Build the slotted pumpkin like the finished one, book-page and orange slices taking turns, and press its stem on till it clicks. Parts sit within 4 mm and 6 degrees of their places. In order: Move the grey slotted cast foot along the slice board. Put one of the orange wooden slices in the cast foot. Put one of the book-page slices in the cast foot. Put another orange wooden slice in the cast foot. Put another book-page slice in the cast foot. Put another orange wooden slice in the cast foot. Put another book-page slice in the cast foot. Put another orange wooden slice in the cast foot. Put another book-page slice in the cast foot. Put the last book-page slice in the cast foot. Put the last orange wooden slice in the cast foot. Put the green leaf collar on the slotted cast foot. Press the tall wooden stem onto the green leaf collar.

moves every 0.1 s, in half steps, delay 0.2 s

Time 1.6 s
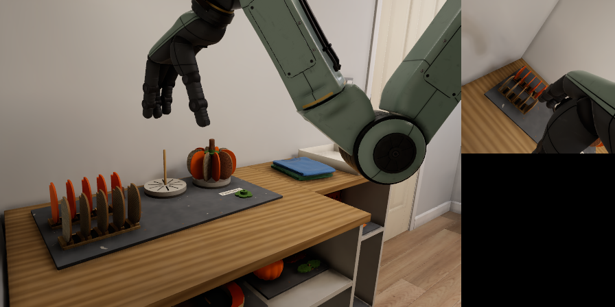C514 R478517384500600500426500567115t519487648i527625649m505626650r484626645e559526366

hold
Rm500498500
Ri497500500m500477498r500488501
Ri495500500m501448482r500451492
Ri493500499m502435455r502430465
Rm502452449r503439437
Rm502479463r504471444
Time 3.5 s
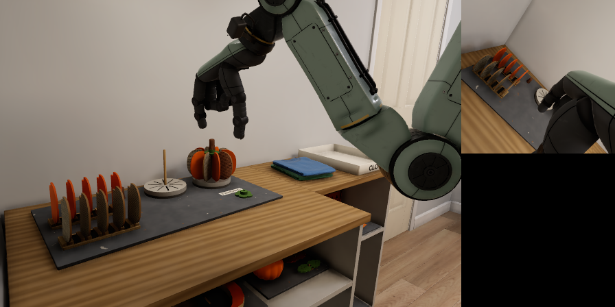C514 R499526406501599510427494568053t520505649i520602650m508552589r487549580e577534371

R588526578507506489500t500509500i500489500
R589524577505506488500t500509500i500489500
R588520573504506486500t500510500i501489500
R590518571504506486500t500510500i501489500
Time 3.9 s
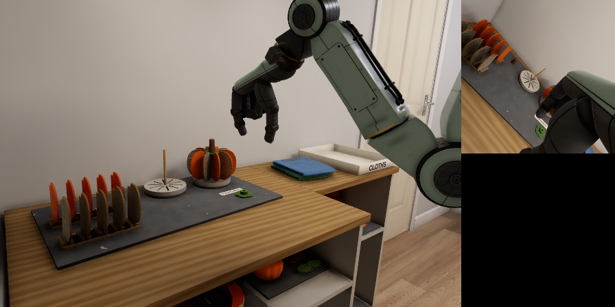C514 R518532424508599515429495571035t520517649i520589650m508552589r487549580e591537372

R591518570504506486500t500510500i501489500
R593518569504506486500t500511500i500494500
R594516568504506486500t500511500i500496500
R599514564505504488500t500504499i501494499r500500499
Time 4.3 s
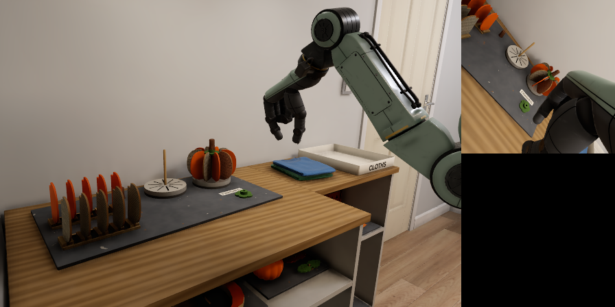C514 R539536440518597517432500573017t520528649i521576650m508552589r487549580e599538372

R599512561505504488500t501516495i503481494m500501497r500500497
R601510557507506489500t500502500i500499500m500501500r500500499
R604508554508506491500t500502500i499500500
R605506549508504494500t501510497i501494497m500500499r500500499
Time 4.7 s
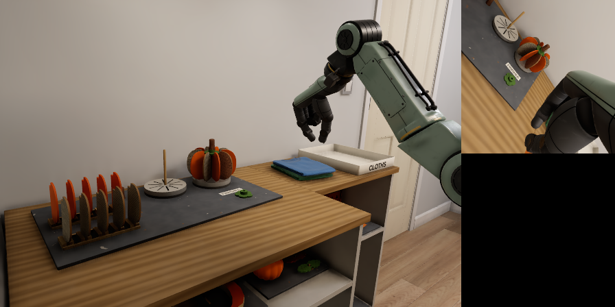C514 R561539454527595519435503576000t520542647i523563647m508552588r487549579e604539370

R604504544508504494500t499499501i499505501m500500501r500500501
R600504542508504494500t499497501
R594504542509504495500
R581506539
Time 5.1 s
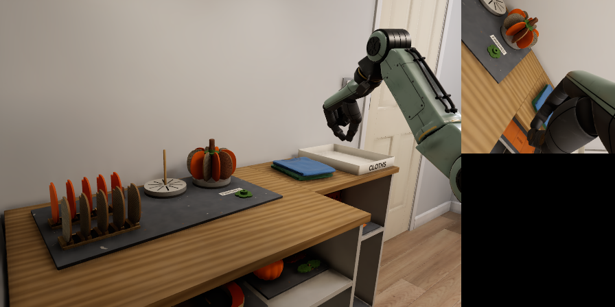C514 R584540464531592522437502578000t520544647i522566648m508553589r487548579e607539367

R568506535503500497500
R551504531503500497500
R535506523i500501500
R521504513
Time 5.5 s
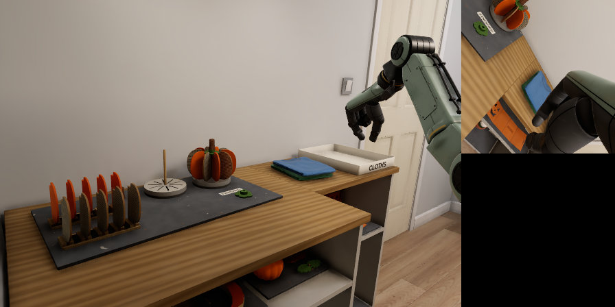C514 R602541473532591525438500579004t519539648i521572650m508553590r487548580e608539368

R509500505
hold
hold
hold
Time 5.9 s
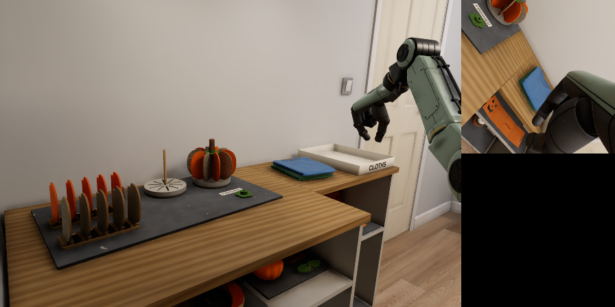C514 R606542475533591526438500579005t519539648i521573650m508553590r487548580e608539370

B500500501
B500500506
B500500513
B500500519
B500500525
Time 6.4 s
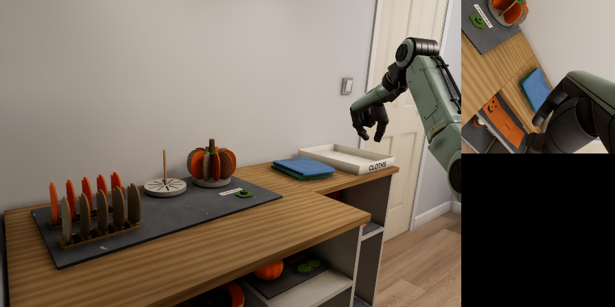C514 R603542475533591526437500578005t519539648i521573650m508553590r487548580e608539370

R497500500 B500500531
B500500537
B500500542
B500500547
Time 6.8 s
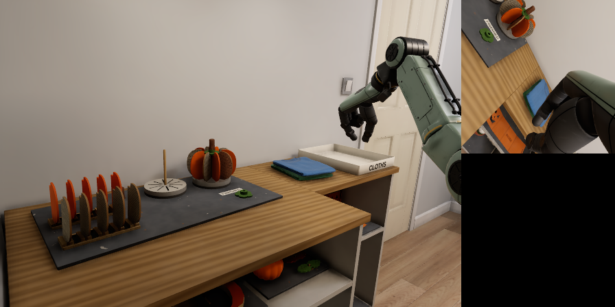C514 R594542473531591529431500573005t519539648i521573650m508553590r487548580e607539369

B500500551
B500500555
B500500559
B500500562
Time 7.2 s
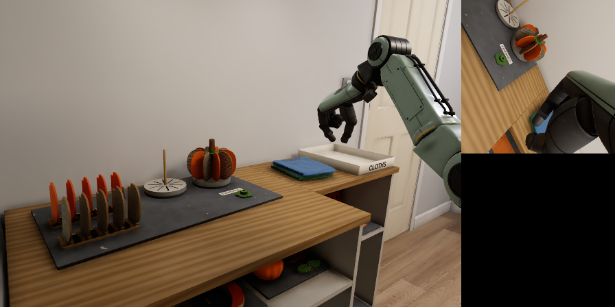C514 R573542466525591534420500560005t519539648i521573650m508553590r487548580e604539366

B500500564
B500500566
B500500567
B500500568
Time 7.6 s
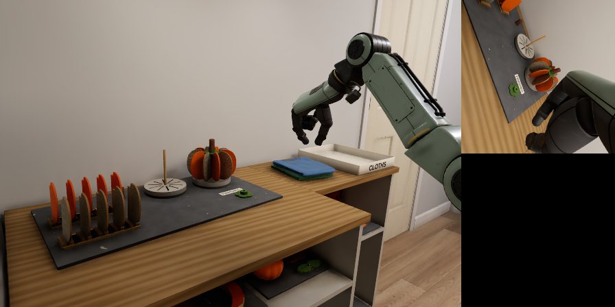C514 R554542456519591537411500545005t519539648i521573650m508553590r487548580e602539363

B500500568
B500500568
B500500566
B500500564
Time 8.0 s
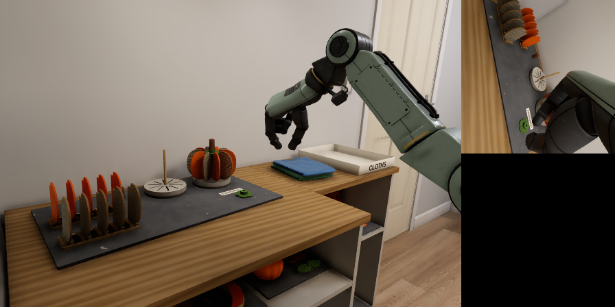C514 R534542439511591541403500525005t519539648i521573650m508553590r487549580e600539358

B500500562
B500500559
B500500556
B500500552
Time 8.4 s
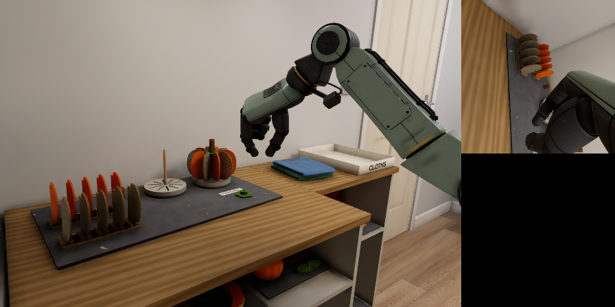C514 R519542420503591542400500506005t519539648i521573650m508553590r487548580e599539354

B500500547
B500500542
B500500537
B500500532
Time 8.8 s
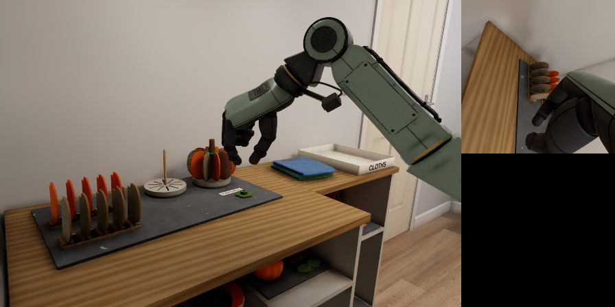C514 R509542403496591542400500490005t519539648i521573650m508553590r487548580e599539350

B500500526
B500500519
B500500513
R501500503 B500500507
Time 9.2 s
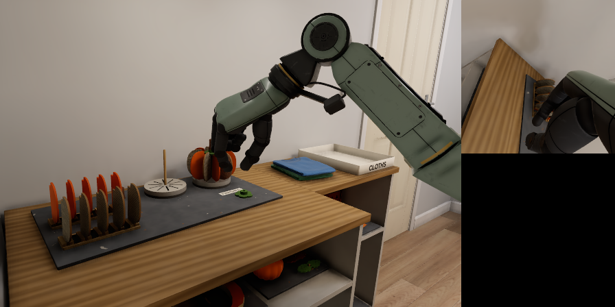C514 R505542392492591541402500481005t519539648i521573650m508553590r487548580e600539347

B503500502
B510500500
B520500500
B531500500
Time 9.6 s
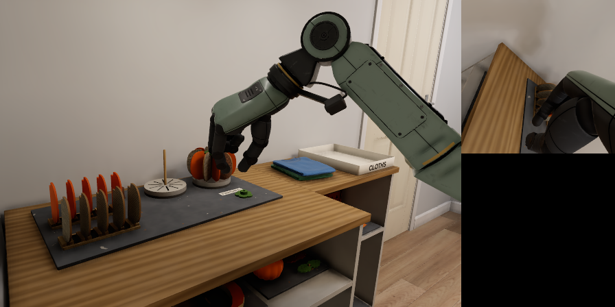C514 R503541390491591541402500479005t519539648i521573650m508553590r487548580e598539346

R493502497 B540500500
B548500500
B553500500
B556500500
